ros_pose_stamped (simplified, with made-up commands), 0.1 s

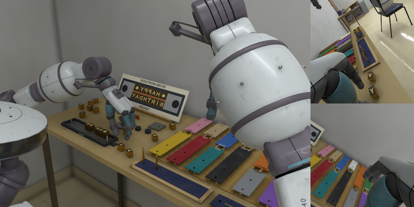R 651 -321 286, 0 0 -100, 100 0 0, 119, tips 21 -14 152, 30 130 154, 6 130 155. L 672 80 57, 0 -4 -100, -8 100 -4, 17, tips 21 -32 153, 23 -85 155, 8 -54 93. Base. Camera 25 -616 562, 71 59 -38, 64 -77 1
right_pose: {position: {x: 0.6510, y: -0.3206, z: 0.2863}, orientation: {x: 0.707, y: 0.707, z: 0.000, w: 0.000}}
right_gripper: {position: 0.1190}
right_thumb: {thumb_x: 0.0213, thumb_y: -0.0136, thumb_z: 0.1519}
right_index: {index_x: 0.0300, index_y: 0.1296, index_z: 0.1536}
right_middle: {middle_x: 0.0057, middle_y: 0.1302, middle_z: 0.1545}
left_pose: {position: {x: 0.6716, y: 0.0795, z: 0.0567}, orientation: {x: -0.040, y: 0.999, z: -0.019, w: 0.001}}
left_gripper: {position: 0.0170}
left_thumb: {thumb_x: 0.0212, thumb_y: -0.0318, thumb_z: 0.1533}
left_index: {index_x: 0.0228, index_y: -0.0846, index_z: 0.1547}
left_middle: {middle_x: 0.0084, middle_y: -0.0538, middle_z: 0.0927}
base: {forward: 0.0000, left: 0.0000, turn_left: 0.000}

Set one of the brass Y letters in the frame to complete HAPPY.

right_pose: {position: {x: 0.6506, y: -0.3203, z: 0.2865}, orientation: {x: 0.707, y: 0.707, z: 0.000, w: 0.000}}
left_pose: {position: {x: 0.6712, y: 0.0795, z: 0.0567}, orientation: {x: -0.038, y: 0.999, z: -0.022, w: -0.002}}
left_thumb: {thumb_x: 0.0214, thumb_y: -0.0314, thumb_z: 0.1533}
left_index: {index_x: 0.0228, index_y: -0.0840, index_z: 0.1548}
left_middle: {middle_x: 0.0088, middle_y: -0.0536, middle_z: 0.0927}
base: {forward: -0.0001, left: 0.0000, turn_left: 0.000}
